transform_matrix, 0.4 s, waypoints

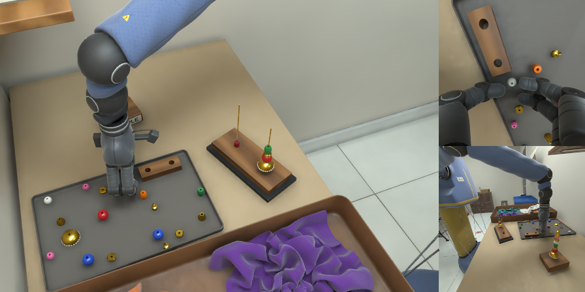R 937 -299 22, 1 0 -100, 9 100 0, 21, tips 0 -23 159, 15 21 160, -15 21 160. Base. Camera 807 324 820, -9 -66 -75, -99 13 1
matrix: -0.996 0.087 0.005 0.937 0.088 0.996 0.002 -0.299 -0.005 0.002 -1.000 0.022; gripper: 0.021; thumb: 0.000 -0.023 0.159; index: 0.015 0.021 0.160; middle: -0.015 0.021 0.160
base: 0.000 0.000 0.000

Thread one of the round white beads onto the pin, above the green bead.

matrix: -0.996 0.088 0.007 0.937 0.088 0.996 0.002 -0.300 -0.007 0.003 -1.000 0.010; middle: -0.015 0.020 0.160
